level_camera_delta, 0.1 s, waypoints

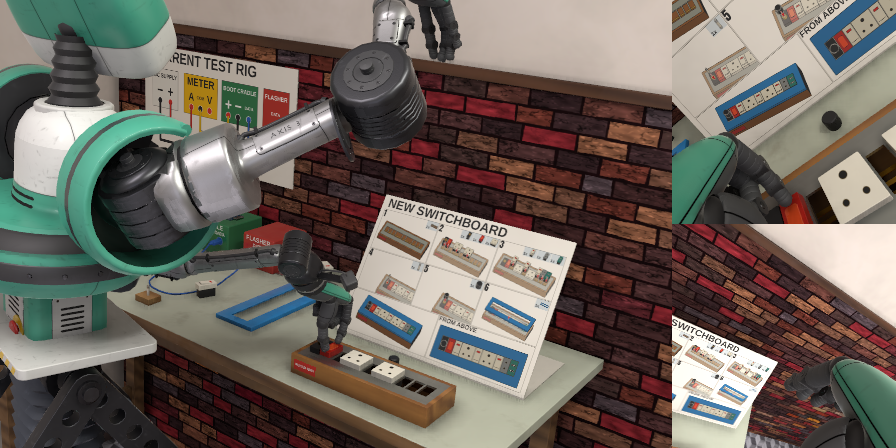R 119 137 1282, 0 100 0, 80 0 60, 96, tips 15 -12 123, 21 106 124, 4 106 125, -13 107 122, -28 104 102. L 36 679 1399, 0 100 1, -59 1 -81, 13, tips 15 -26 125, 15 -65 125, 7 -44 74, -10 -40 66, -21 -39 60. Base. Camera 744, 2 31 95, 100 -6 0

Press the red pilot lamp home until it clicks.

R502501501500500500500 L498512500500501500499t501499500i500499500m500500499r500500499l500500499 B500500500
